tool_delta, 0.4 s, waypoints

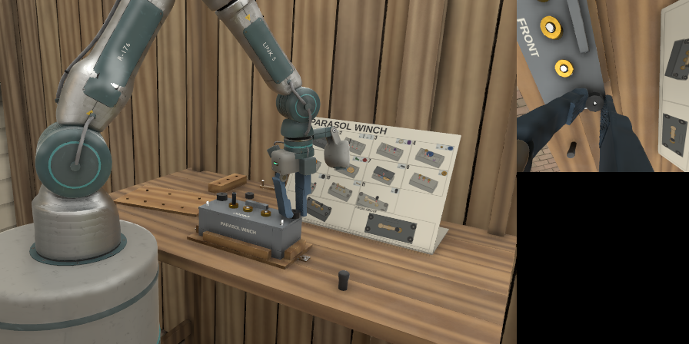R 107 369 1003, 8 100 4, 86 -9 51, 25. Base. Camera 465, 1 27 96, 100 -4 0

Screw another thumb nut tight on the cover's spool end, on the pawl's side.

R495499499499496557488 B500501500
